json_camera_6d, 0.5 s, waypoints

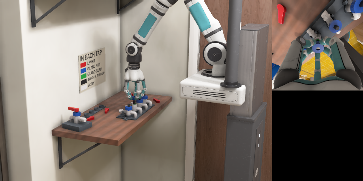R -9 31 2147, 0 97 25, 86 13 -50, 30, tips 0 -21 146, 22 -7 146, 14 20 145, -14 19 146, -21 -7 146. Base. Camera 666, 0 -97 -25
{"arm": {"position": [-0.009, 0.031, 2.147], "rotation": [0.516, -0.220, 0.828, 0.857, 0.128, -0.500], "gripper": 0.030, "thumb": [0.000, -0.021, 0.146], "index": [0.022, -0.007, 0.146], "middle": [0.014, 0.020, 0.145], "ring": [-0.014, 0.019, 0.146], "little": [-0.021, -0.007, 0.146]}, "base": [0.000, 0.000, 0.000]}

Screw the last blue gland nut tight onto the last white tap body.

{"arm": {"position": [-0.012, 0.052, 2.155], "rotation": [0.516, -0.221, 0.828, 0.857, 0.127, -0.500], "gripper": 0.016, "thumb": [0.000, -0.010, 0.140], "index": [0.004, -0.003, 0.136], "middle": [0.003, 0.008, 0.137], "ring": [-0.003, 0.007, 0.137], "little": [-0.005, -0.001, 0.137]}, "base": [0.000, 0.000, 0.000]}
